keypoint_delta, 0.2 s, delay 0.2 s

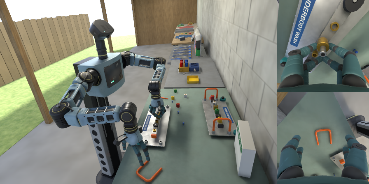R -85 587 598, 1 100 0, -63 0 77, 112, tips 18 -65 131, 19 65 131, -19 65 131, -19 -65 131. L 58 674 1010, 3 99 -10, 96 0 30, 22, tips 18 19 130, 19 -19 130, -19 -5 125, -19 5 125. Base. Camera 1607, -5 43 90, 99 12 0

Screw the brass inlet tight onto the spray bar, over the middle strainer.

R499500500t500501500i500499500m500500500r500500500 L495498500471501479500501521t500480491i500529486m500513494r500487494 B500500500
